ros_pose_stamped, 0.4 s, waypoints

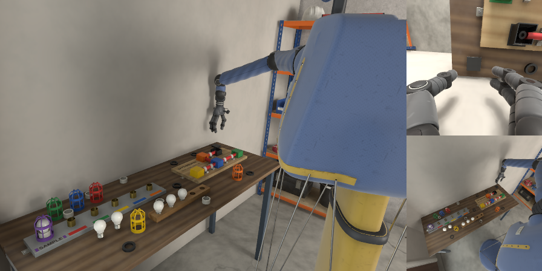R 555 -958 148, 0 0 -100, 44 90 0, 74, tips 0 -49 177, 15 47 178, -15 47 178. Base. Camera 239 964 744, 21 -92 -32, -97 -23 5
pose: {position: {x: 0.5551, y: -0.9576, z: 0.1483}, orientation: {x: -0.227, y: -0.974, z: -0.002, w: 0.002}}
gripper: {position: 0.0738}
thumb: {thumb_x: 0.0000, thumb_y: -0.0490, thumb_z: 0.1770}
index: {index_x: 0.0152, index_y: 0.0474, index_z: 0.1777}
middle: {middle_x: -0.0152, middle_y: 0.0473, middle_z: 0.1779}
base: {forward: 0.0000, left: 0.0000, turn_left: 0.000}

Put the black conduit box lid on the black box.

pose: {position: {x: 0.5528, y: -0.9575, z: 0.0208}, orientation: {x: -0.227, y: -0.974, z: 0.002, w: 0.000}}
gripper: {position: 0.0746}
index: {index_x: 0.0152, index_y: 0.0477, index_z: 0.1778}
middle: {middle_x: -0.0152, middle_y: 0.0472, middle_z: 0.1780}
base: {forward: 0.0001, left: 0.0000, turn_left: 0.000}
